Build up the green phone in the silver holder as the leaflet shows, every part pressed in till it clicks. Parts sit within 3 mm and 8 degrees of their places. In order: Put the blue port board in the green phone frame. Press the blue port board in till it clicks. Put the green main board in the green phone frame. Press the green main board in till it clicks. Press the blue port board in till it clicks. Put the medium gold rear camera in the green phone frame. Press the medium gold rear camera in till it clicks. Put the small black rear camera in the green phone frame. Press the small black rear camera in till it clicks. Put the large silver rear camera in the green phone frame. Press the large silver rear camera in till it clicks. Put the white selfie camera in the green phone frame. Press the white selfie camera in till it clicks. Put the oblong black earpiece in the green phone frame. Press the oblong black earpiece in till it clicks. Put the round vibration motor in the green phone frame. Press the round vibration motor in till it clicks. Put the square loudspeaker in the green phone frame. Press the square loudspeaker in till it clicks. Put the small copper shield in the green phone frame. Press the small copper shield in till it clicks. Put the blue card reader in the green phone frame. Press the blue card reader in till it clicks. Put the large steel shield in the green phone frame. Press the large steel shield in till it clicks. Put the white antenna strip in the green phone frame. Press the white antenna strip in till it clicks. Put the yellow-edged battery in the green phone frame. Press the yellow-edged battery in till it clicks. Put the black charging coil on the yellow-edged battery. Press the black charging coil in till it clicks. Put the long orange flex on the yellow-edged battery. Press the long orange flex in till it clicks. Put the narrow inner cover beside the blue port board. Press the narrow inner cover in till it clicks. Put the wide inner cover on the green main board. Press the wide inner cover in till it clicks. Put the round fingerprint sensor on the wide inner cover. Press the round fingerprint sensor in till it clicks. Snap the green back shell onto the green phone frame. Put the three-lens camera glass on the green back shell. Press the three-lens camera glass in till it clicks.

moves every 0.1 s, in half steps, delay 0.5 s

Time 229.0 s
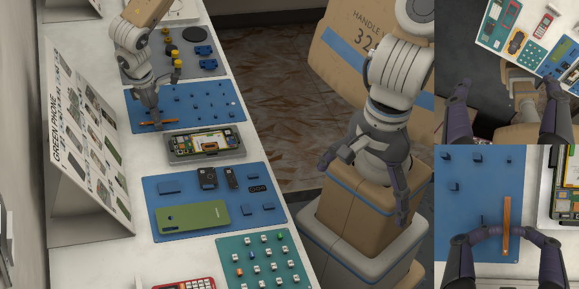C544 R480772552525597506524500403007t500488630i500512631e494661563 L568669404500600500430500572126t500575646i500426647e621595397

Rt500503498i500494497
Rt500504498
hold
hold
R502490498
R502480498
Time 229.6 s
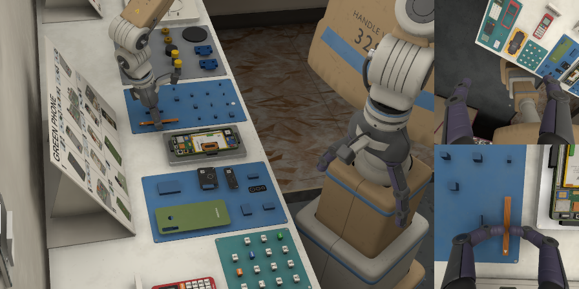C544 R480772552525597506524500403005t500489630i500510630e494661563 L567669404500600500430500572126t500575646i500426647e621595397

R504470501
R506466499
R521472490e498478510
R540476478
R560480468500498500500
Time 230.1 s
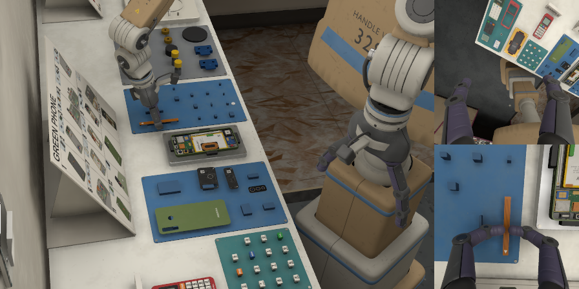C544 R480772552525597506524500403004t500489630i500510631e494660563 L568669404500600500430500572126t500575646i500426647e621595397

R577482460502498498500
R588488456
R591496453500498498500
R581502457
R570504462
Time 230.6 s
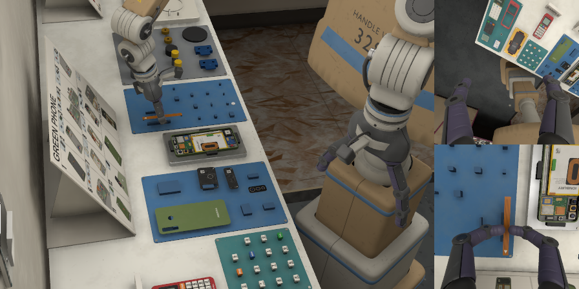C544 R483765550525597506524500403004t500489630i500510631e494655567 L567669404500600500430500572126t500575646i500426647e621595397

R556506471500500498500
R539508480
R525506487
R516502493500500500500
R509500498
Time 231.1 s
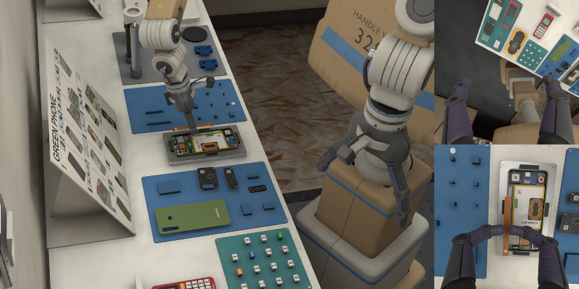C544 R504764538525596508525501403004t500489630i500510631e494655568 L568669404500600500430500572126t500575646i500426647e621595397

R504498499
hold
hold
hold
hold
